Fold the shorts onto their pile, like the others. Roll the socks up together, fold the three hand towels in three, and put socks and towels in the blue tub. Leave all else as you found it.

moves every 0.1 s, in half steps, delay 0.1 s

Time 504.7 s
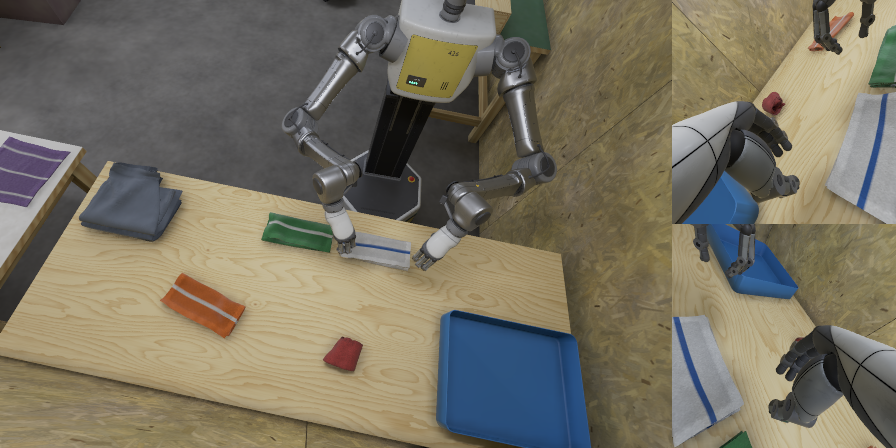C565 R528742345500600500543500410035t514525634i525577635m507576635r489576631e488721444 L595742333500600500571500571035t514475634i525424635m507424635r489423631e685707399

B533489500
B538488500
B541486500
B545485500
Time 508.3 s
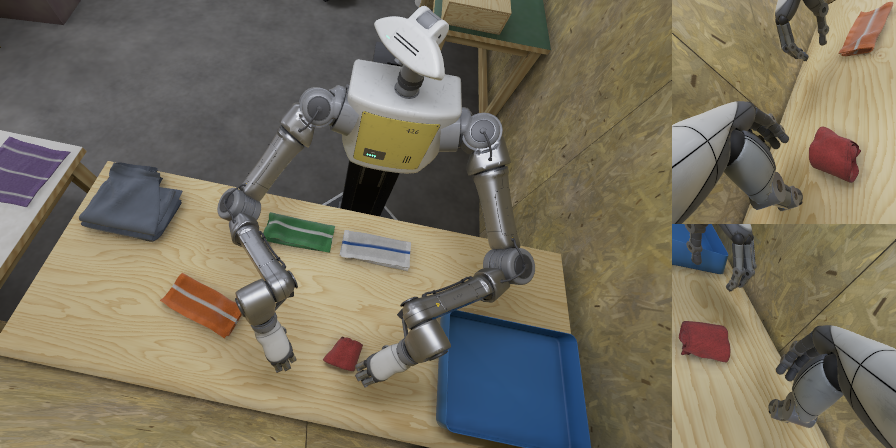C565 R486742262500600500543500410035t514525634i525577635m507576635r489576631e446721362 L550746253500600500587500548069t512491634i525406635m507406635r489406631e643705316

L491512513500532500500t498511500i500489500m500489500r500489500
L491512513500532500500t498511500i500490500m500489500r500490500
L489512514500534500500r500493500
L491510513500534500500
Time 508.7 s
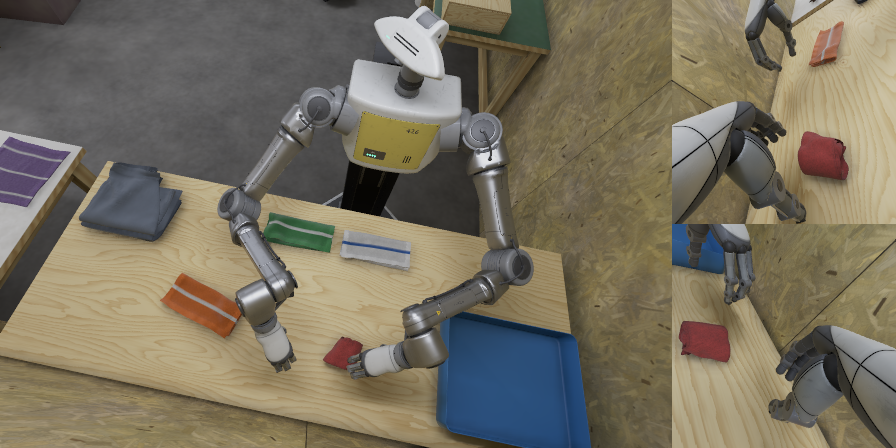C565 R486742262500600500543500410035t514525634i525577635m507576635r489576631e446721362 L547749256500600500597500522101t509508634i525390635m507391636r488391632e640704315

L491510513500532500500
L491512513500532500500
L491512513500532500500
L491512513500532500500
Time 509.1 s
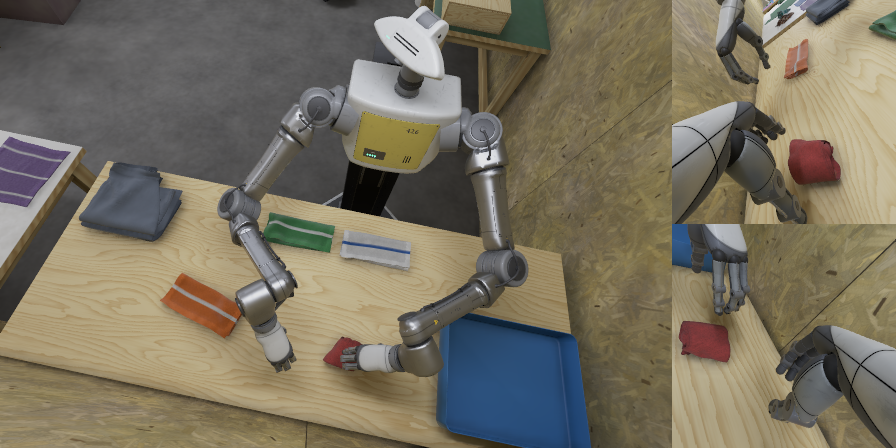C565 R486742262500600500543500410035t514525634i525577635m507576635r489576631e446721362 L545752258500600500600500501103t509508633i525389635m507389636r488389632e636703314

L489512514500534500500
L491512513500532500500
L493508512500526500500
L497506508500518500500
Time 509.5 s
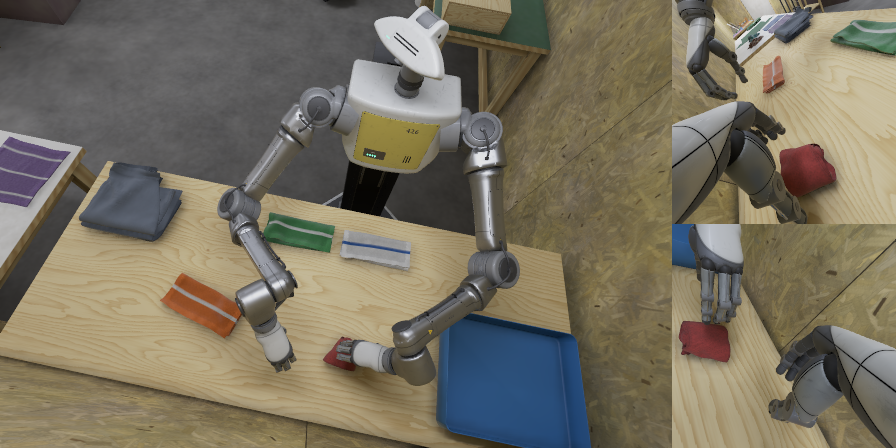C565 R486742262500600500543500410035t514525634i525577635m507576635r489576631e446721362 L543755260500600500597500477104t509509633i525389635m507389636r488389632e629703313

L498502505500510500500
hold
hold
hold
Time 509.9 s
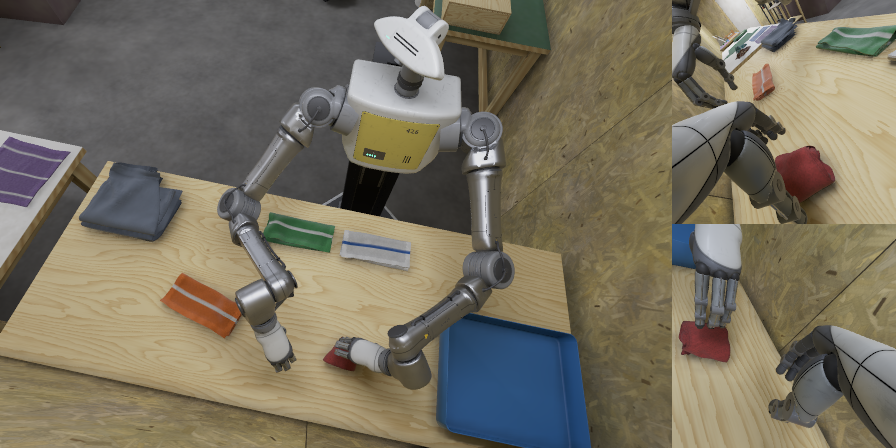C565 R486742262500600500543500410035t514525634i525577635m507576635r489576631e446721362 L542756261500600500595500468104t509509633i525389635m507389636r488389632e626702312

L495506503500504500500t500501500i500498500m500499500r500498500
L488516503500508500500
L479528503500512500500t500501500
L475538503500516500500
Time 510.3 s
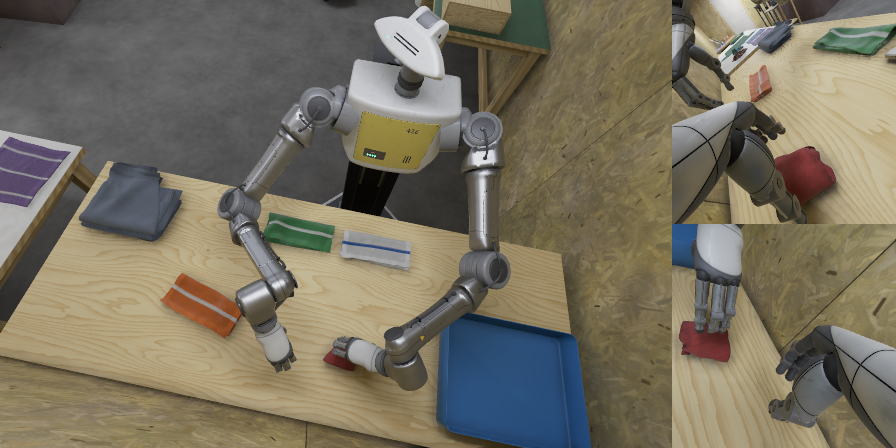C565 R486742262500600500543500410035t514525634i525577635m507576635r489576631e446721362 L540758261500600500593500464104t509510633i525389635m507388636r488387632e623703312

L478546504500518500500
L484548503500518500500
L493548503
L498550505
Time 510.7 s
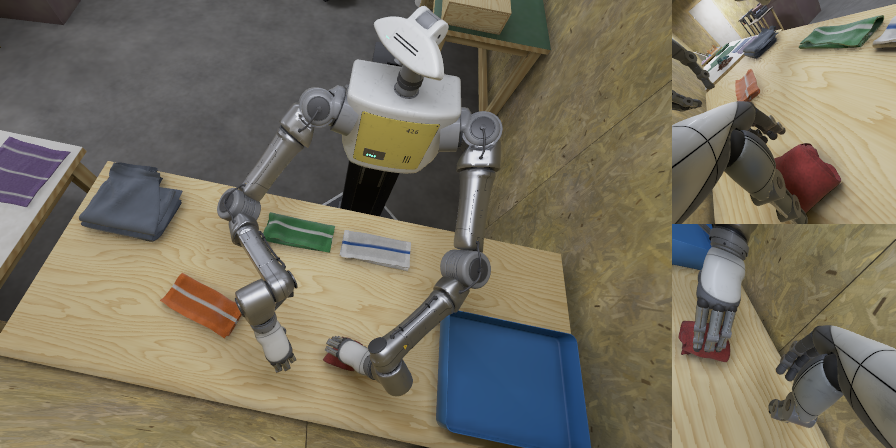C565 R486742262500600500543500410035t514525634i525577635m507576635r489576631e446721362 L535770261500600501588501453104t509510633i525389635m507388636r488387632e608705314

L503552505497500499500
L502548504
L502540504
L502528504
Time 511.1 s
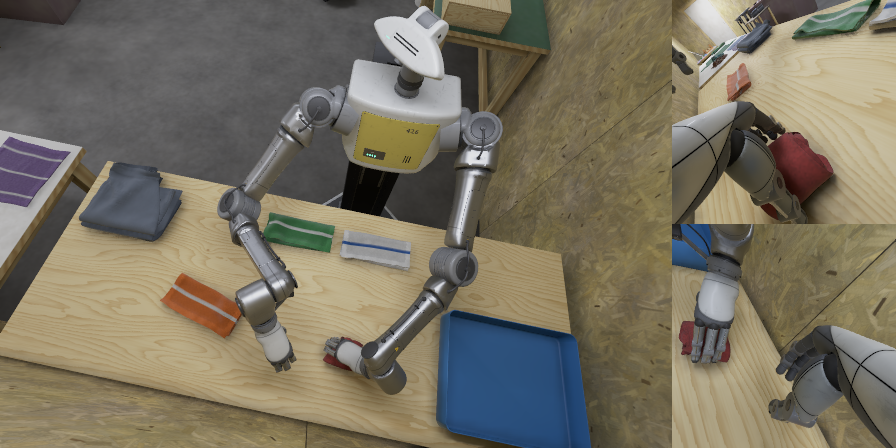C565 R486742262500600500543500410035t514525634i525577635m507576635r489576631e446721362 L535780261500600500588500452104t509510633i525389635m507388636r488387632e604707316

L504512503
L504500505
hold
hold
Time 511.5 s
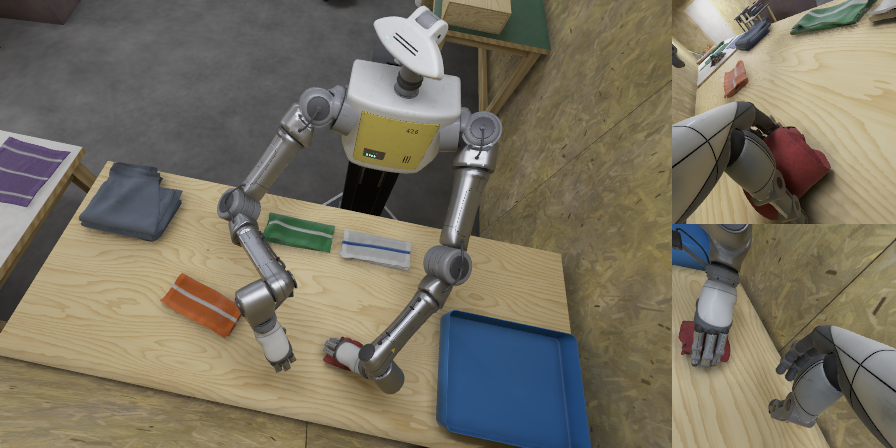C565 R486742262500600500543500410035t514525634i525577635m507576635r489576631e446721362 L535783261500600500588500452104t509510633i525389635m507388636r488387632e600708317

hold
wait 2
L503496507
hold
hold
